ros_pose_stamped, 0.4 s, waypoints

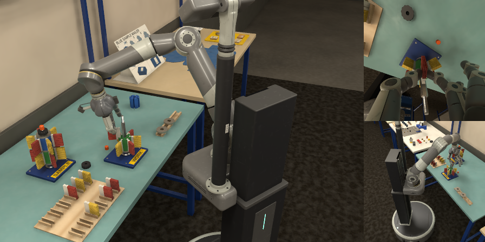R 465 313 158, 2 -24 -97, 90 -42 12, 3, tips 0 -15 175, 30 95 176, 0 12 177, -30 95 176. Base. Camera -800 831 986, 70 -49 -51, -58 -82 -1
pose: {position: {x: 0.4647, y: 0.3130, z: 0.1583}, orientation: {x: 0.841, y: 0.527, z: -0.056, w: 0.108}}
gripper: {position: 0.0035}
thumb: {thumb_x: 0.0000, thumb_y: -0.0151, thumb_z: 0.1753}
index: {index_x: 0.0303, index_y: 0.0953, index_z: 0.1756}
middle: {middle_x: 0.0000, middle_y: 0.0116, middle_z: 0.1772}
ring: {ring_x: -0.0303, ring_y: 0.0951, ring_z: 0.1761}
base: {forward: 0.0000, left: 0.0000, turn_left: 0.000}

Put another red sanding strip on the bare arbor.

pose: {position: {x: 0.4650, y: 0.3135, z: 0.1489}, orientation: {x: 0.841, y: 0.528, z: -0.055, w: 0.108}}
gripper: {position: 0.0000}
thumb: {thumb_x: 0.0000, thumb_y: 0.0040, thumb_z: 0.1661}
index: {index_x: 0.0303, index_y: 0.0953, index_z: 0.1755}
middle: {middle_x: 0.0000, middle_y: -0.0183, middle_z: 0.1613}
ring: {ring_x: -0.0303, ring_y: 0.0947, ring_z: 0.1762}
